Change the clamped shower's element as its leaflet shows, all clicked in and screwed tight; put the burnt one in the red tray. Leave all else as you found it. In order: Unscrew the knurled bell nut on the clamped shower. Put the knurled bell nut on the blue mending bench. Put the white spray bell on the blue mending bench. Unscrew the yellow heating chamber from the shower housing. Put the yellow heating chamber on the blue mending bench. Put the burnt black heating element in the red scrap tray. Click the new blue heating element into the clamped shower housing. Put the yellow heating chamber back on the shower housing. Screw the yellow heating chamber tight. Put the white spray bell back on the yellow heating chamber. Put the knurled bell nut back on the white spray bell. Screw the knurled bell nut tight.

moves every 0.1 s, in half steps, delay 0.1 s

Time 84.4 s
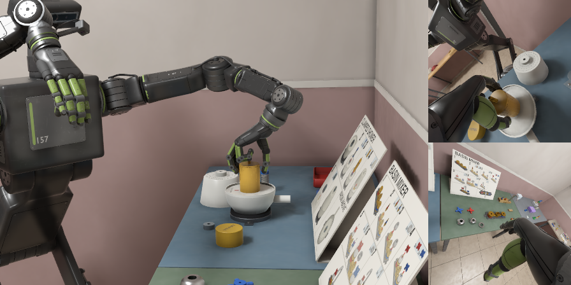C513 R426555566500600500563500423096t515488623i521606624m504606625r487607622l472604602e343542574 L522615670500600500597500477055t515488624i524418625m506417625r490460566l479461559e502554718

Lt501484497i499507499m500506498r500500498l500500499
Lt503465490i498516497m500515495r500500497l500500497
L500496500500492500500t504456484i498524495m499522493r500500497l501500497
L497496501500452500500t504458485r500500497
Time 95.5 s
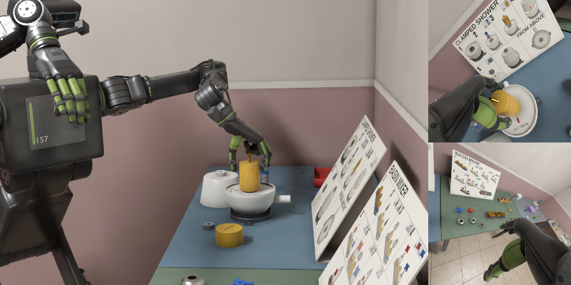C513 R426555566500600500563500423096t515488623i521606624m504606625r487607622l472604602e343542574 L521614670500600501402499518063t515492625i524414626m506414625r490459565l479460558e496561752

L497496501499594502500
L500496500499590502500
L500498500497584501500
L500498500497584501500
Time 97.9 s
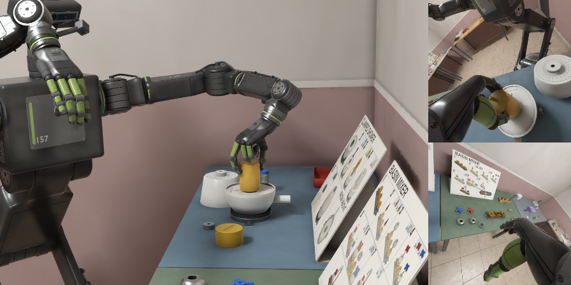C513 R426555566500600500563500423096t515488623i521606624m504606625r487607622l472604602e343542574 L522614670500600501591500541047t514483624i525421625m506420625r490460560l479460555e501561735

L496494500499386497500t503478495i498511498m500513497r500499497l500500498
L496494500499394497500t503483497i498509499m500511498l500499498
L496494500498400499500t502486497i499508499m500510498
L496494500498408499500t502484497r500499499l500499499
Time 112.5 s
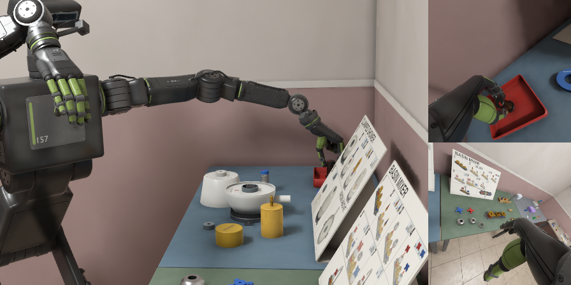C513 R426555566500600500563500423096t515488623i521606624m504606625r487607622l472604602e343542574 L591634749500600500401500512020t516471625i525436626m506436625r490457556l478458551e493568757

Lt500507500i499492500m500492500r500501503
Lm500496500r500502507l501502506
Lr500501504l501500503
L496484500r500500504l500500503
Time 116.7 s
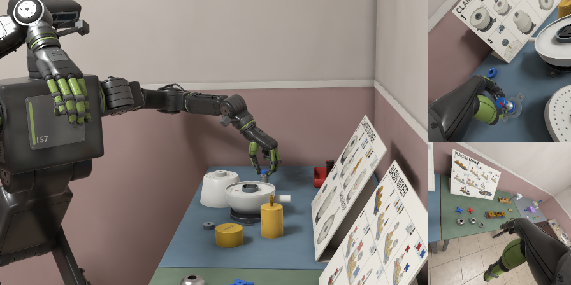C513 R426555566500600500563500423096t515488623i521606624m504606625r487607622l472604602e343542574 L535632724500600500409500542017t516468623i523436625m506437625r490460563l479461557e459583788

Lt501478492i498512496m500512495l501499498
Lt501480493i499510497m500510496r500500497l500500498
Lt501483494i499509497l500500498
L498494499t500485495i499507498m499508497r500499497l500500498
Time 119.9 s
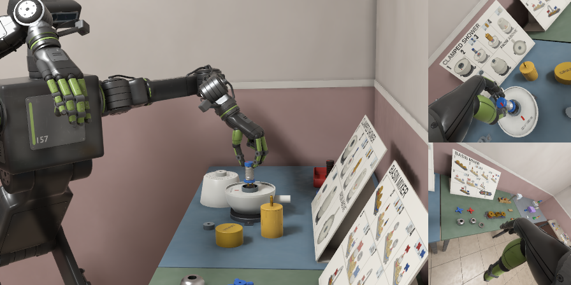C513 R426555566500600500563500423096t515488623i521606624m504606625r487607622l472604602e343542574 L521611670500600500409500541018t515469624i524436625m506437625r490457556l478458550e493565757

L498502505500512500500t500489497i499505499m500506498
L498502504t500490497i499504499
L497502501
L496502498
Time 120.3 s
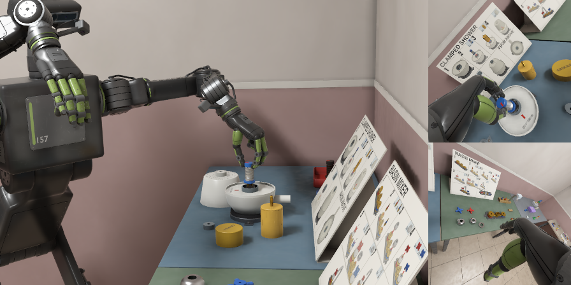C513 R426555566500600500563500423096t515488623i521606624m504606625r487607622l472604602e343542574 L521611671500600500411500545019t515470624i524436625m506437625r490457556l478458550e492566759

L496504498500502500500
L497504501
Lt500487496i499506498m500507497
Lt500485496m500508497
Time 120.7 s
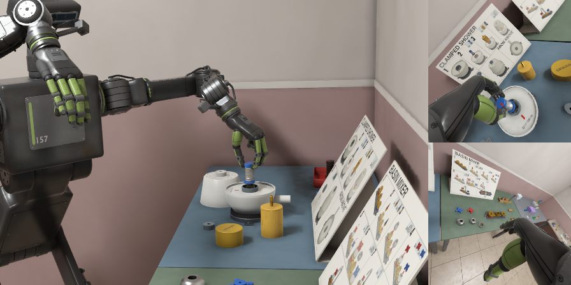C513 R426555566500600500563500423096t515488623i521606624m504606625r487607622l472604602e343542574 L521612671500600500411500546019t515470624i523436625m506437625r490457556l478458550e492566759

Li499507498
Lt501483495m500509497
Lt501482495i499507498
Lt501483495
L497500501t501484495m500508497
L497496501t501485495i499506498
L498496499t500486496
Lm500507497
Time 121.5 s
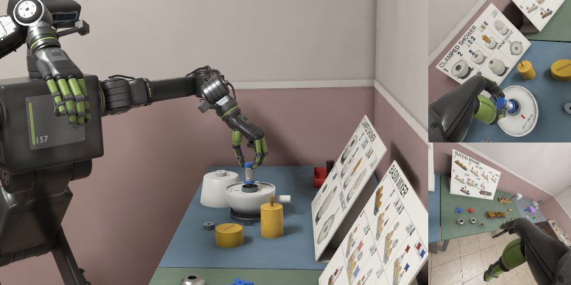C513 R426555566500600500563500423096t515488623i521606624m504606625r487607622l472604602e343542574 L521611671500600500411500546018t515470624i524436625m506437625r490457556l478458550e492566759

hold
L497498501
hold
L497500501
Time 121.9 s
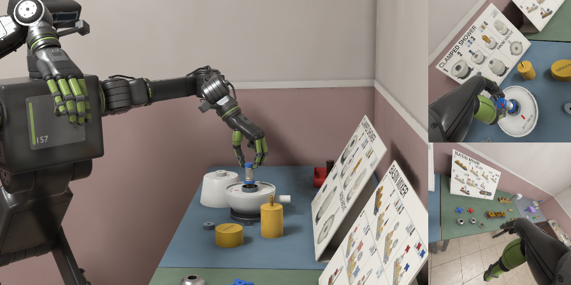C513 R426555566500600500563500423096t515488623i521606624m504606625r487607622l472604602e343542574 L521611671500600500411500546018t514470624i524436625m506437625r490457556l478458550e492566759

hold
L496498500t501485496m500508497
hold
L495496498
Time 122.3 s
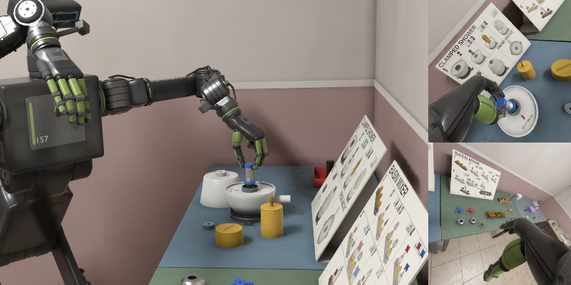C513 R426555566500600500563500423096t515488623i521606624m504606625r487607622l472604602e343542574 L521612671500600500411500546018t514470624i524436625m506437625r490457556l478458550e492566759

L497496497
L501498498t501487496i499505499
L502498501m499507497
L501498503t501488497
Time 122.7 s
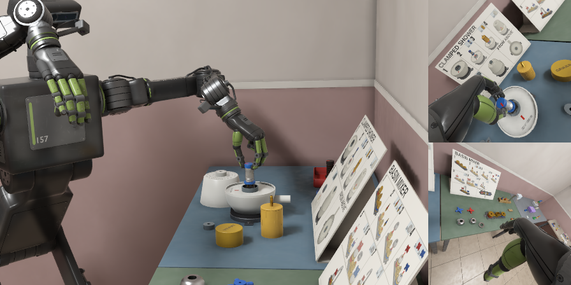C513 R426555566500600500563500423096t515488623i521606624m504606625r487607622l472604602e343542574 L521612670500600500411500546018t515470624i524436625m507437625r490457556l478458550e493566758

L498498505t501489497i499505499
Lm500506498
Li500504499
L496500498t500490497
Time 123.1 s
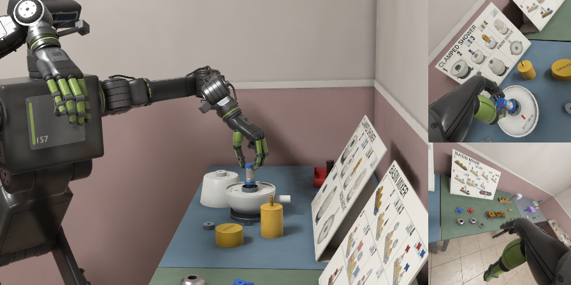C513 R426555566500600500563500423096t515488623i521606624m504606625r487607622l472604602e343542574 L521612671500600500411500546019t515470624i523436625m506437625r490457556l478458550e492566759

hold
Lt500492498i499503499
hold
Lt501491498i499504499
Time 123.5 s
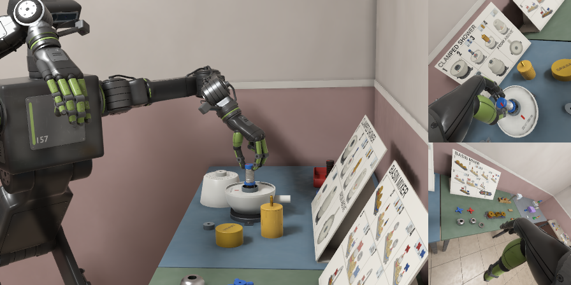C513 R426555566500600500563500423096t515488623i521606624m504606625r487607622l472604602e343542574 L521612671500600500411500546019t515470624i524436625m506437625r490457556l478458550e492566759

Lt501489497
hold
L496498500t500489497
L496502500
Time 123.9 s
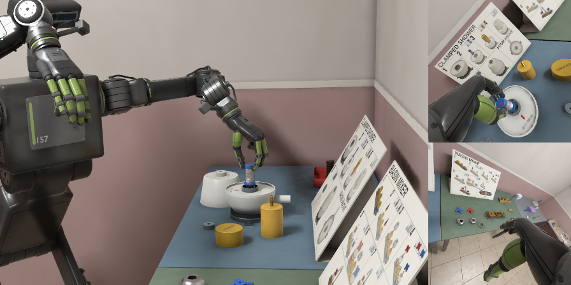C513 R426555566500600500563500423096t515488623i521606624m504606625r487607622l472604602e343542574 L521612671500600500411500546019t515470624i524436625m506437625r490457556l478458550e492566759

L496506500
hold
hold
Lt501486496i499506498m500508497r500500501l501500501
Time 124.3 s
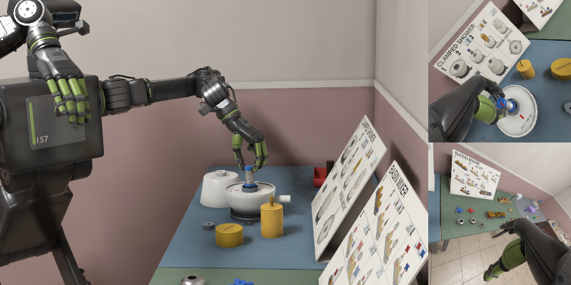C513 R426555566500600500563500423096t515488623i521606624m504606625r487607622l472604602e343542574 L521613671500600500411500546019t515470624i524436625m506437625r490457556l478458550e492566759

Lt502474490i498512496m500514494r500501502l501500502
L497498501t504461481i497519493m499520490r500501501
L497504501l500501500
L497510501i497520493m499521490r500500499l500500499
L497516501i497519493m500520490r500499499
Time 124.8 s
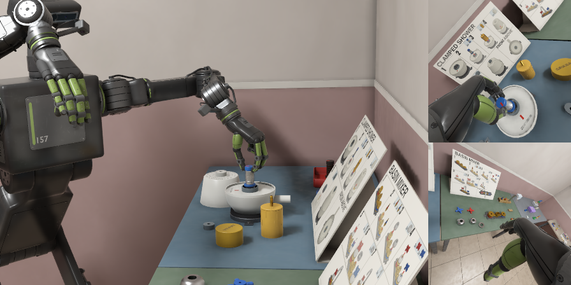C513 R426555566500600500563500423096t515488623i521606624m504606625r487607622l472604602e343542574 L521614670500600500411500546016t515468624i523436625m505438625r490458557l478459552e492566759

L497522501t504465483i498518493m499519490
L497526501t504467485i498516494m498517492
L497528501t504470487i498514495m499515494
L497528503t504470488
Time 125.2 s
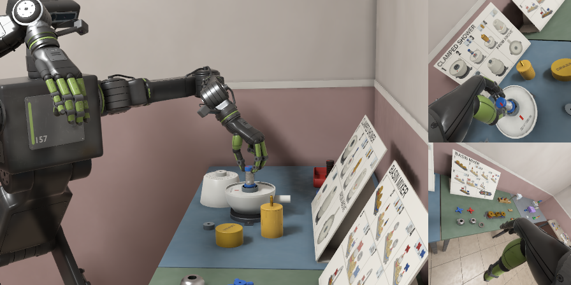C513 R425555566500600500563500423096t515488623i521606624m504606625r487607622l472604602e343542574 L521614670501600499411502546016t514469624i524437625m506438624r490457556l478458551e492567759

L497528503r500500499
Lt504469487
hold
L497526503
L497514501t505467486i497515495m499516493
L497500501t505467485i497516494
L497496501
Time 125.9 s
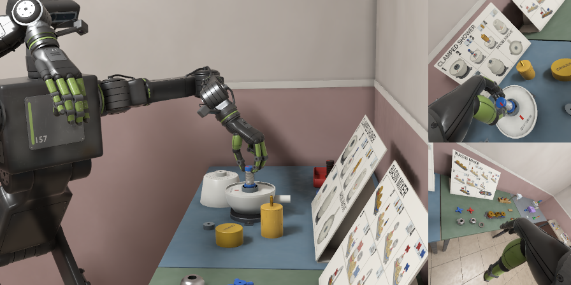C513 R425555566500600500563500423096t515488623i521606624m504606625r487607622l472604602e343542574 L521614670501600499411501546017t514469624i524437625m506437625r490457556l478458551e492567759

L497492501
hold
L497492501
hold
Lt504468487
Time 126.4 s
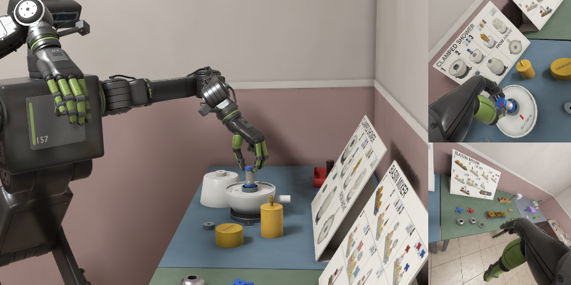C513 R426555566500600500563500423096t515488623i521606624m504606625r487607622l472604602e343542574 L521614670500600500411500546017t514469624i523437625m505438625r490457556l478458551e492567759

L497492501
Lt504469487i498515495
Lt503477491i499511496m500512495
Lt501492498i499504499m500504499
Lt500501500i499499500m500499500
Lt500503500i499497500m500497500
Lt500504499i500495499m500495499
Lt500509500i500492500m500492500r500502504l500502504
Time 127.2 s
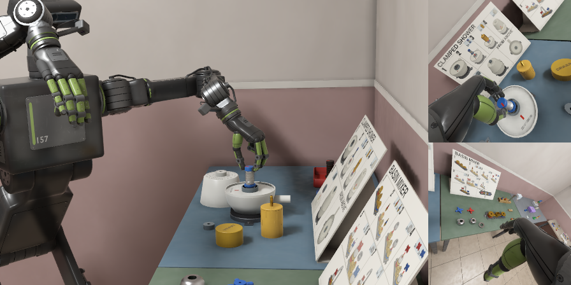C513 R426555566500600500563500423096t515488623i521606624m504606625r487607622l472604602e343542574 L521613671500600500411500546022t514471624i523434625m505435625r490457556l478458551e492567759

Lt500507500i500495500m501495500r500501504l500501503
Lt500503500i500499500r500502506l501502506
L497496501i500501500r500500504l501501504
L497480501r500499503l500500503
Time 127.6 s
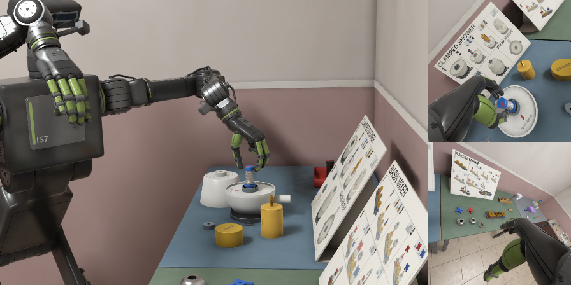C513 R426555566500600500563500423096t515488623i521606624m504606625r487607622l472604602e343542574 L521613671500600500411500546034t514478624i523428625m506429625r490459562l478461556e492566759

L498462495500498500500t501507500i500493500m500493500r500500502l500500502
L504454471500484500500t501517500i500483500m500483500r500500502e519472456
L514460443500468500500
L525486413501450498500i500491500r500501501l501500501
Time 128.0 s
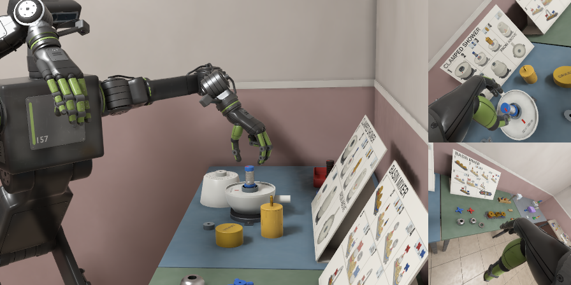C513 R426555566500600500563500423096t515488623i521606624m504606625r487607622l472604602e343542574 L522606667499600500408500539057t515489624i523417625m506417625r490459565l478461559e494564755

L527518394501438498500t500503500r500501501
L528536392501436498500
L526540402500442500500e508492344
L520538421498452499500e497504369
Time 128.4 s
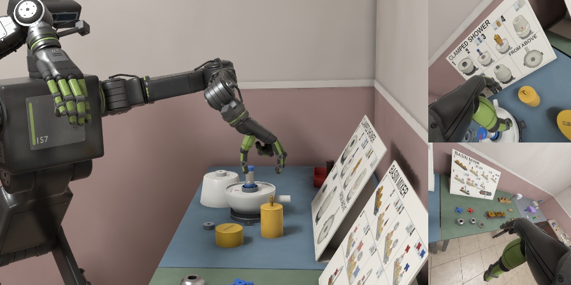C513 R426555565500600500563500423096t515488623i521606624m504606625r487607622l472604602e343542574 L529610645499600500400499496068t515495624i524412625m506412625r490460566l479461560e502557725

L513534440499464497500e490508399
L506528466499480497500e492512439
L504520486499492497500
L501512498
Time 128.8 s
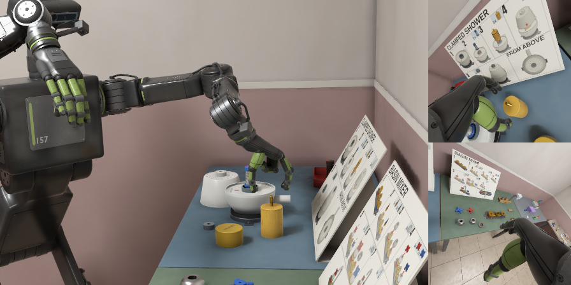C513 R426555566500600500563500423096t515488623i521606624m504606625r487607622l472604602e343542574 L532617633500600500404500473068t515495624i524412625m506412625r490460566l479461560e501558703

L499504502500498500500
L499500502
hold
L498498499
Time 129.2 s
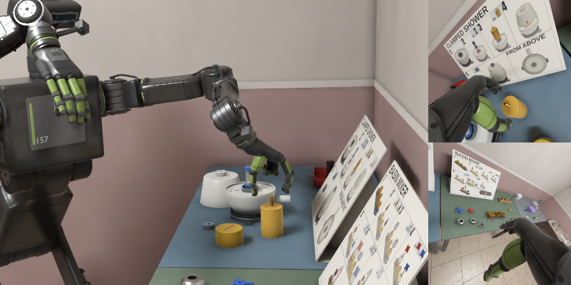C513 R426555566500600500563500423096t515488623i521606624m504606625r487607622l472604602e343542575 L533619633500600500404500472068t515495624i524412625m506412625r490460566l479461560e501559702

hold
L497498501
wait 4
L499498502
hold
hold
L499496502
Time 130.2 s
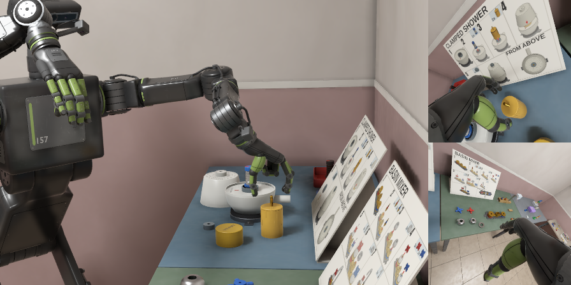C513 R426555566500600500563500423096t515488623i521606624m504606625r487607622l472604602e343542575 L533619633500600500404500472068t515495624i524412625m506412625r490460566l479461560e501559702

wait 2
L497516501
L497536501
L499554502
L500558500
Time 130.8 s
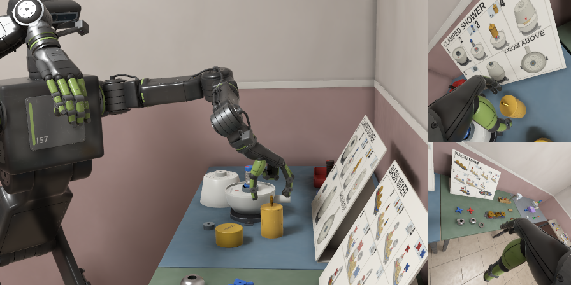C513 R426555566500600500563500423096t515488623i521606624m504606625r487607622l472604602e343542575 L533623633500600500404500472068t515495624i524412625m506412625r490460566l479461560e501561702

L497546501
L497528501
hold
L497502501
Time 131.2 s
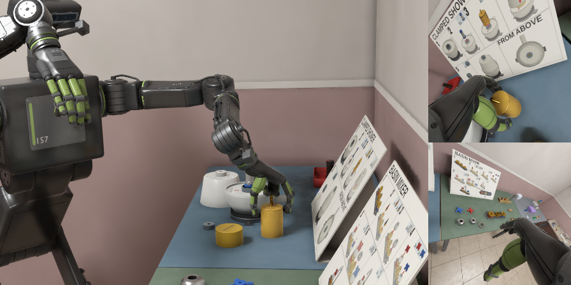C513 R426555566500600500563500423096t515488623i521606624m504606625r487607622l472604602e343542575 L533633633500600500404500472068t515495624i524412625m506412625r490460566l479461560e501566701

hold
Lt500487500i500512500m500512500
hold
Lt500498500i500503500m500503500
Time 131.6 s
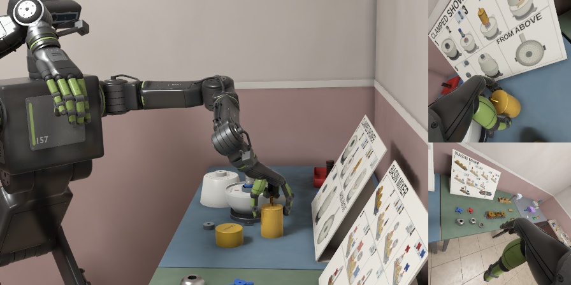C513 R426555566500600500563500423096t515488623i521606624m504606625r487607622l472604602e343542575 L533634633500600500404500472054t515488624i524419625m506419625r490460566l479461560e501566700

Lt500487499i500503500m500503499r500500499l500500499
Lt502468493i499512498m500512496r500500497l500500498
Lt504453484i498523495m500522493l500500497
Li498524495m500523493r500500497
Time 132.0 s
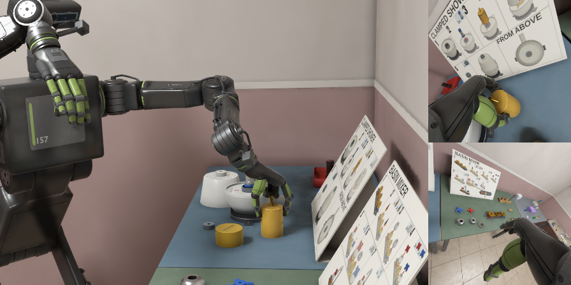C513 R426555566500600500563500423096t515488623i521606624m504606625r487607622l472604602e343542575 L533634633500600500404500472048t515483624i524420625m506420625r490460564l479461558e501566700

Lt505453481i497528493m499527491r500500497l501499497
Lt505455483i497526494m499526492r500500497
Lt505460486i497523495m500523493r500500497l501499498
Lt504466490i498519497m501518496r500499497l500500498
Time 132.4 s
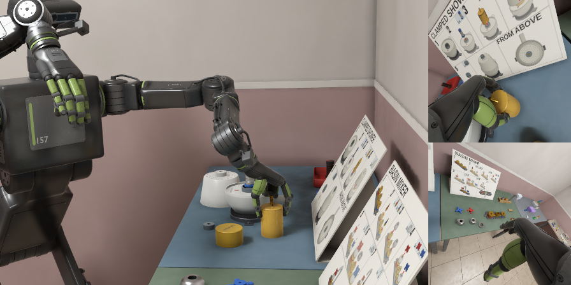C513 R426555566500600500563500423096t515488623i521606624m504606625r487607622l472604602e343542575 L533634633500600500404500472047t515483624i524421625m505421625r490460560l479460555e501566700

L499490502t503474494i498514498m501514497l500500498
L499478502t501482497i498510499m500510498r500499497l500500498
L499456502t501486497i498508499m500508498l500499498e499476502
L497432503t501487498i499507499m500507499r499499499e499468506
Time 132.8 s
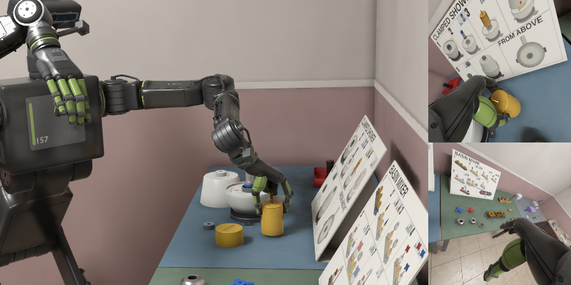C513 R426555566500600500563500423096t515488623i521606624m504606625r487607622l472604602e343542575 L533631633500600500404500472049t515484625i524421625m506420625r490459557l479460552e501566701

L495410511500494500500t501482497i499510499m500510498r499498499e499460513
L490398526500486500500t502471493i498516497m500515496r500499500e498454519
L487394544500476500500t504457485i498523495m500522493
L481400562500468500500t504455484i498523495m500522493
